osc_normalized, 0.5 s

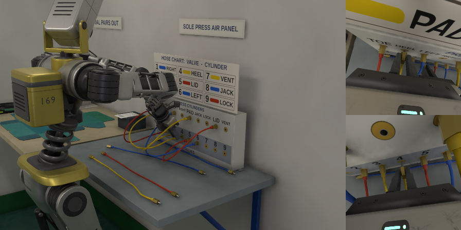R 579 81 72, 57 -1 -82, -3 -100 0, 15. L 594 193 173, 58 -2 -82, -5 -100 -1, 15. Base. Camera -528 -1244 617, 61 75 -25, 77 -63 1

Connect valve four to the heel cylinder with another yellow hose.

[0.085, 0.000, -0.001, 0.000, 0.000, 0.000, 1.00, 0.000, 0.000, 0.000, 0.000, 0.000, 0.000, 1.00, 0.000, 0.000, 0.000]
